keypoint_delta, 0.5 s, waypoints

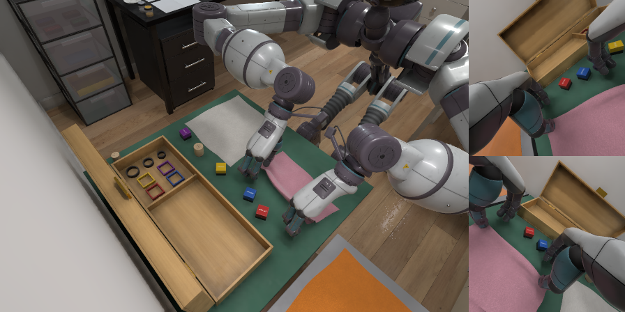R 90 635 464, -3 100 1, -70 -2 -71, 40, tips 21 28 153, 30 88 155, 6 88 155. L 189 635 305, 1 100 -2, 82 1 58, 39, tips 21 -28 153, 30 -88 155, 6 -87 154. Base. Camera 675, 2 78 62, 100 -2 0

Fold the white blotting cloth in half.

R494455496505500501499500495t500499500i500500500m500501500 L496455495502500502494500498t500500500i500499500m500499500 B500500500
